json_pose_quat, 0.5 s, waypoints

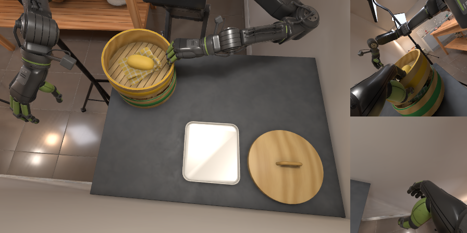R 691 -241 241, 23 -8 -97, 90 -35 25, 70, tips 15 4 124, 21 89 125, 4 89 125, -12 90 121, -27 91 109. L 370 61 129, 11 -50 -86, -13 85 -51, 0, tips 17 -40 123, 21 -57 124, 6 -51 126, -12 -53 121, -27 -57 109. Base. Camera 803 195 742, -31 -11 -94, -22 98 -4
{"right": {"position": [0.691, -0.241, 0.241], "rotation": [0.102, 0.817, 0.563, 0.073], "gripper": 0.070, "thumb": [0.015, 0.004, 0.124], "index": [0.021, 0.089, 0.125], "middle": [0.004, 0.089, 0.125], "ring": [-0.012, 0.090, 0.121], "little": [-0.027, 0.091, 0.109]}, "left": {"position": [0.370, 0.061, 0.129], "rotation": [0.034, -0.077, 0.961, -0.263], "gripper": 0.000, "thumb": [0.017, -0.040, 0.123], "index": [0.021, -0.057, 0.124], "middle": [0.006, -0.051, 0.126], "ring": [-0.012, -0.053, 0.121], "little": [-0.027, -0.057, 0.109]}, "base": [0.000, 0.000, 0.000]}

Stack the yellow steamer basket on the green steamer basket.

{"right": {"position": [0.691, -0.242, 0.240], "little": [-0.027, 0.092, 0.109]}, "left": {"position": [0.369, 0.069, 0.117], "rotation": [0.041, -0.079, 0.958, -0.272], "thumb": [0.013, -0.073, 0.105], "index": [0.020, -0.040, 0.117], "middle": [0.005, -0.040, 0.119], "ring": [-0.012, -0.049, 0.119], "little": [-0.027, -0.056, 0.108]}}
